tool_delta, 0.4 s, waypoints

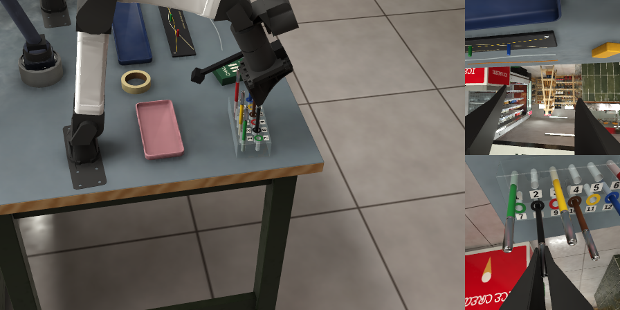R 97 899 1091, 41 91 9, -23 0 97, 7. L -233 924 1695, 85 53 2, 8 -17 98, 75. Camera 1025, 3 70 72, 100 -5 0

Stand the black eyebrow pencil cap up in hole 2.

R488500473500500500493 L500500500
